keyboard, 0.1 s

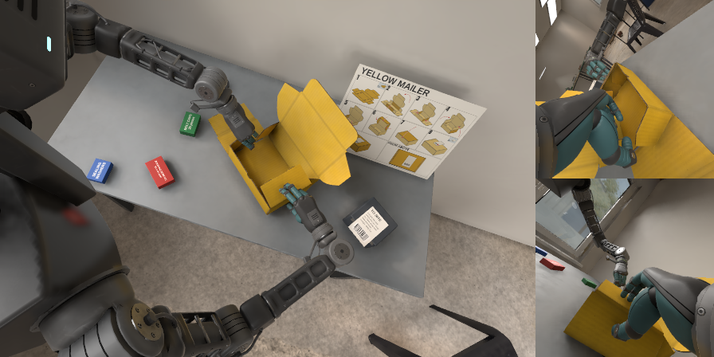R 177 833 240, -39 69 61, -38 -72 58, 52, tips 15 13 124, 24 80 126, 6 81 125, -10 40 66. L 46 836 447, 35 91 21, -53 0 85, 20, tips 17 -22 106, 17 -71 107, 6 -43 74, -10 -41 66. Base. Camera 913, 13 93 34, 99 -14 0

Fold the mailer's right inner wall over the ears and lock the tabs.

R> x2 L> d19 r2 w9 k1 x1
